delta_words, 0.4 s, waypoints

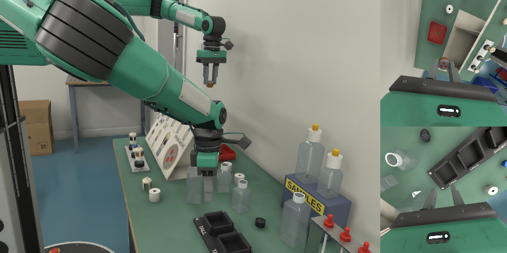R 64 395 659, 8 100 -4, -15 -3 -99, 38. L 85 184 1143, -1 100 0, -89 -1 -45, 27. Base. Camera 1280, 1 31 95, 100 -3 0

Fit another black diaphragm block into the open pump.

R right 101 down 11 away 4 cw 15 tipright 2 L right 54 down 76 away 14 cw 1 tipright 1 close 3 B500500500
